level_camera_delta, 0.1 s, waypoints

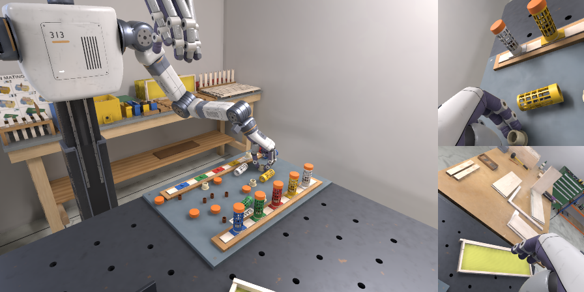R -77 41 467, 0 100 0, 65 0 -76, 96, tips 15 -12 123, 21 106 124, 4 106 125, -13 107 122, -28 104 102. L 168 490 860, 0 100 0, -94 0 34, 16, tips 15 -31 125, 24 -62 125, 6 -60 126, -10 -40 66, -21 -39 59. Base. Camera 1378, 0 43 90, 100 -1 0

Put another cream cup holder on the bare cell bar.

R500500500t500500500 L500500500500500500498t500501500i500503500m501499500r500500500l500500500 B500499500
